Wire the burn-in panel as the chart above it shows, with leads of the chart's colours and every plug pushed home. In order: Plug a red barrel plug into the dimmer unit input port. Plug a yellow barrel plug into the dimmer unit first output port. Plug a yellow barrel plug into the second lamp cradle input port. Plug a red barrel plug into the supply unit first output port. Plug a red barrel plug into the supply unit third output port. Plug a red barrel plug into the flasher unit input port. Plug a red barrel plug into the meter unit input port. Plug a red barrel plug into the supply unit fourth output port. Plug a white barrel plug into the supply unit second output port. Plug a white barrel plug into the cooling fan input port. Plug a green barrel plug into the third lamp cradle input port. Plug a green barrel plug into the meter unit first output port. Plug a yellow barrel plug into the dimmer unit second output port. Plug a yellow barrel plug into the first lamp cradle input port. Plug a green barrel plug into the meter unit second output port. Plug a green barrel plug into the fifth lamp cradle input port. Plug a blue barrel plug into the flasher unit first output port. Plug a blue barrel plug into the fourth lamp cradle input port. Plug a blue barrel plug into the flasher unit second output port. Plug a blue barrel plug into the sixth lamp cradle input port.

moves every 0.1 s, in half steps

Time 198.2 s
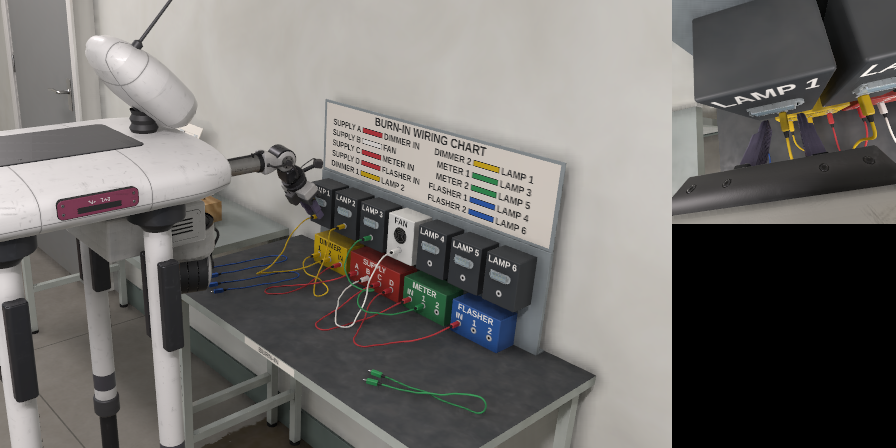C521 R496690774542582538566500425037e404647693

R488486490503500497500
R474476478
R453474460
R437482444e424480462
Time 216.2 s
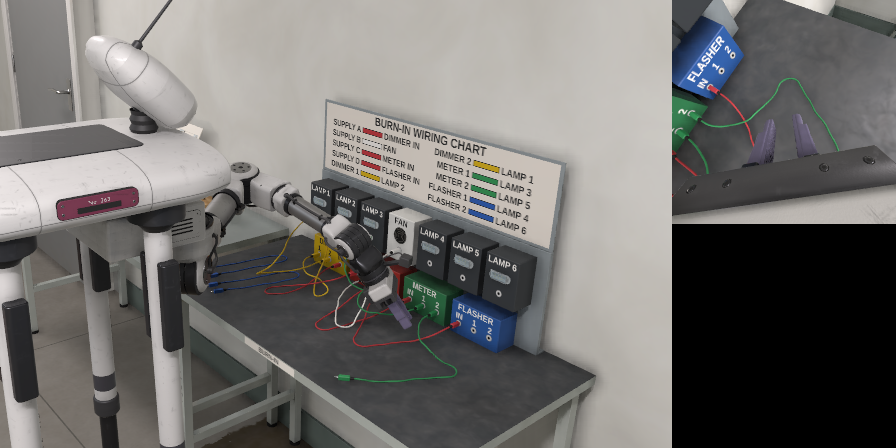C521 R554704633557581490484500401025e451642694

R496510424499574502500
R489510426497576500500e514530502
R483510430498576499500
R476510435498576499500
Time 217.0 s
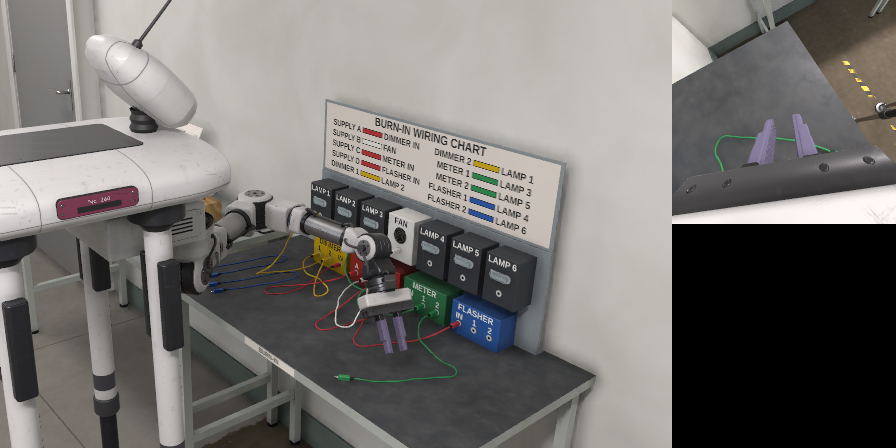C521 R545708607521581446407500464025e460660694

R456508465500576500500e543540484
R455506473500574500500e540526484
R454504480500574500500e542522481
R455500485500574500500e545518478
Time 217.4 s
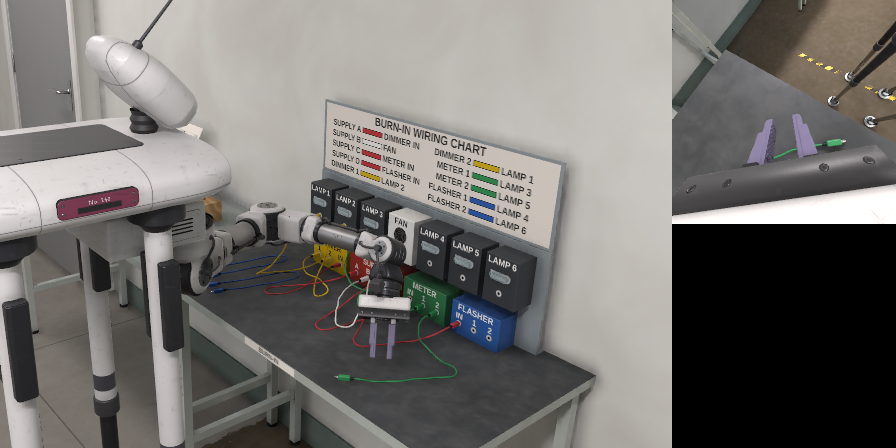C521 R535709602492581442401500514025e468666691

R455502494499574502500e546512476
R459500502499574502500e548502475
R461500509500574500500e546502473
R466500513500574500500e549500470
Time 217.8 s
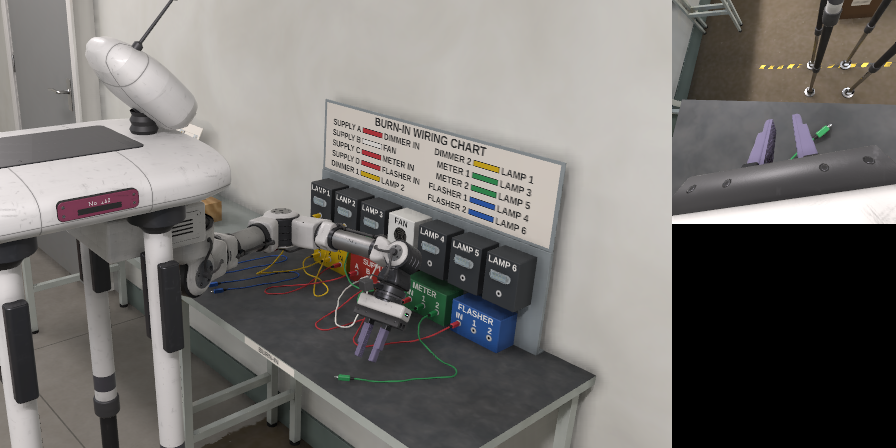C521 R527709603464581454421500561025e477668686

R470498520500574500500e547494469
R477502525500574500500e542482472
R482502527500574500500e542448472
R487512531500574500500e539420470
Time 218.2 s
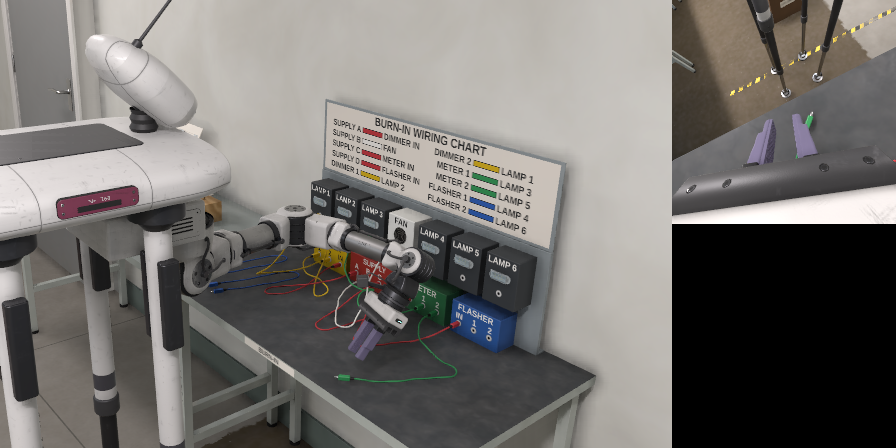C521 R523710607446581477461500592025e486664680

R494520532500572500500e537414466
R499530533500566500500e534430463
R501536527500554500500e528448466
R499540520500540500500e522470474
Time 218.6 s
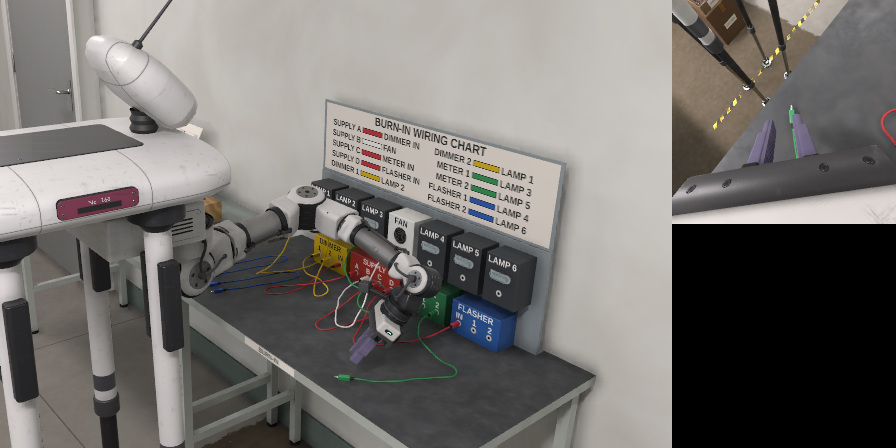C521 R522716613442581501503500600025e492650674

R497536513500526500500e512488486
R498522506
hold
hold
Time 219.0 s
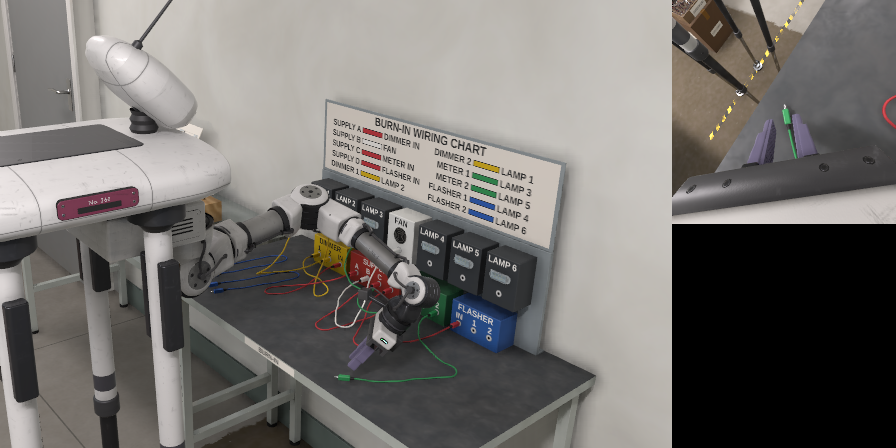C521 R522720615442581506511500599025e494649672

R490518502500500497500
R482534506
R484540507501500498500
R492532504e500514503
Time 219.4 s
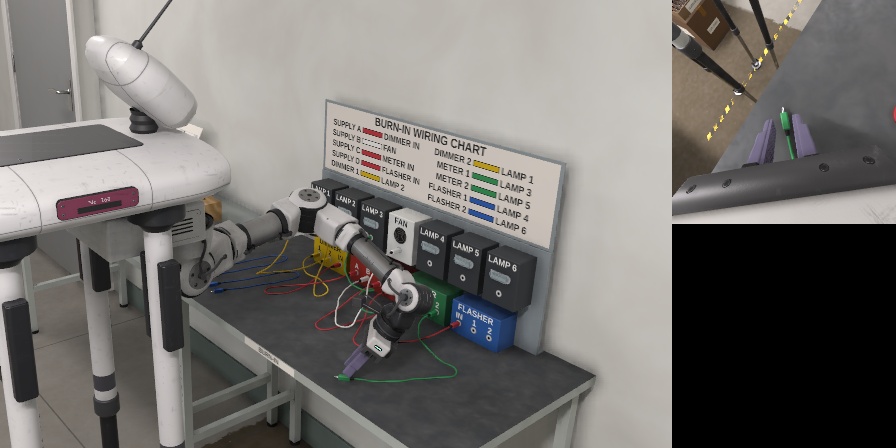C521 R519726615443582507511500599025e493651673

R497524500e505508497
R498514499
hold
hold
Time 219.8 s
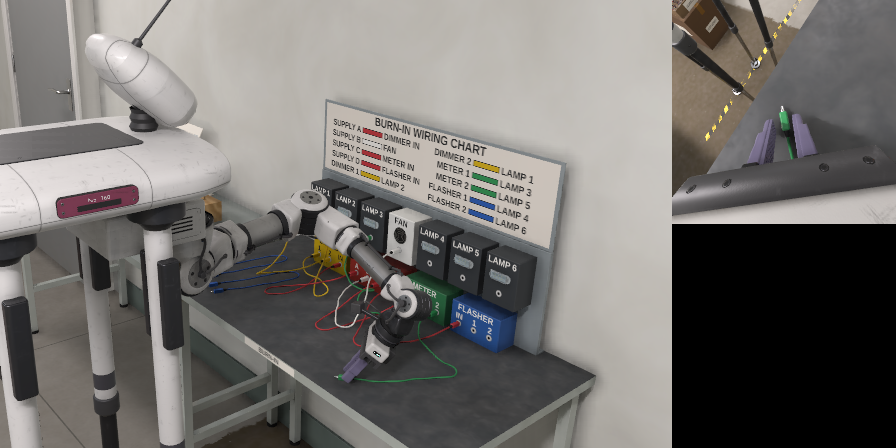C521 R519728615443582507511500599025e494653673

hold
R502500501500500500475
hold
hold
hold
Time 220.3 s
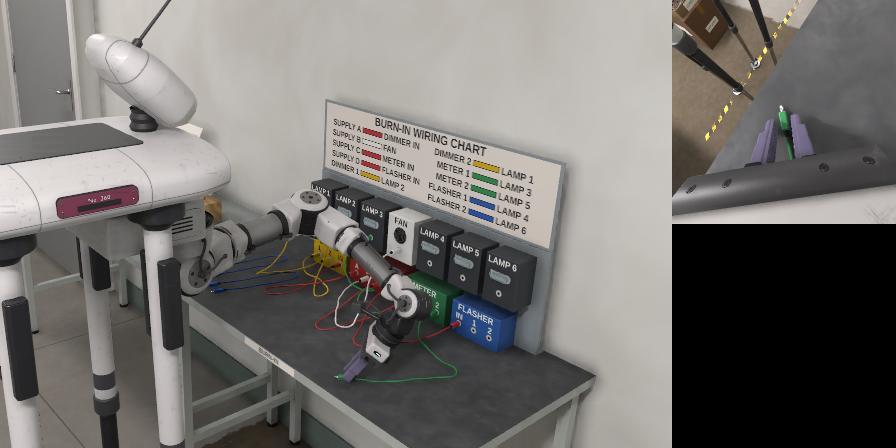C521 R519728615443582507511500599014e494653673

hold
hold
R498496499
R498478499
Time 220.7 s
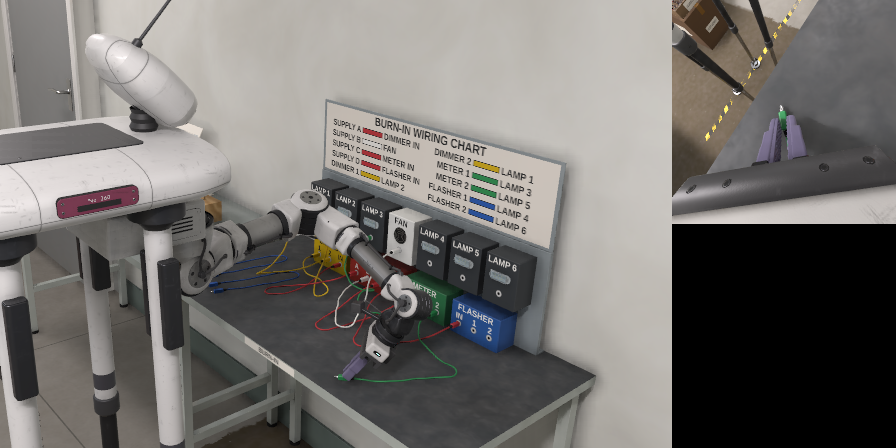C521 R519728615443582507511500599010e493653673

R500454497499494502500
R502432488500478503500e484462507
R504422477502460501500e479458509
R509430468500444500500e476466513
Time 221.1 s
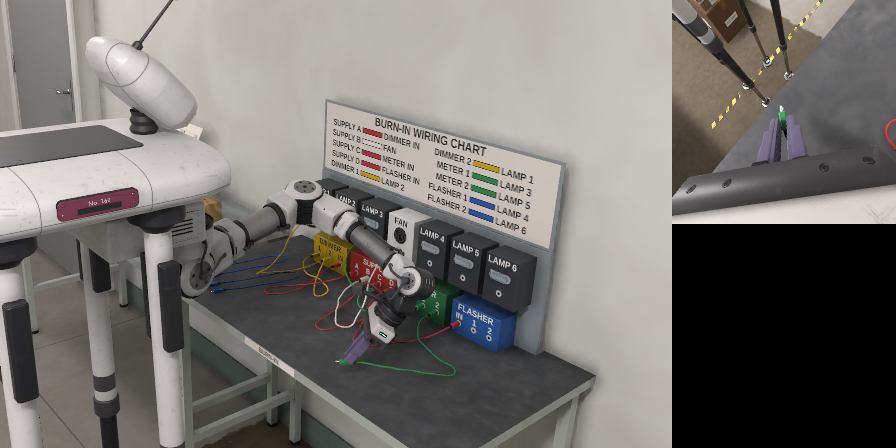C521 R519714612442582496493499600010e491646674

R514446465500434500500e469474521
R520466464500428500500e469482521
R527476465500426500500e469486521
R531486469500428500500e469490521
